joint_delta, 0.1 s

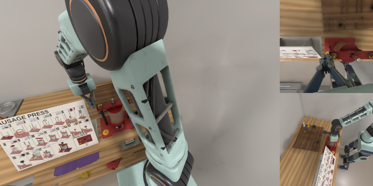R joints -33 17 -6 103 2 59 12, 436 218 249, 1 0 -100, 26 -97 0, 0. Torso joints 430. Base. Camera -4 106 709, 67 -25 -70, -36 -93 0

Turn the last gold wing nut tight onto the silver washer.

R520519494472505507473500 B500500500
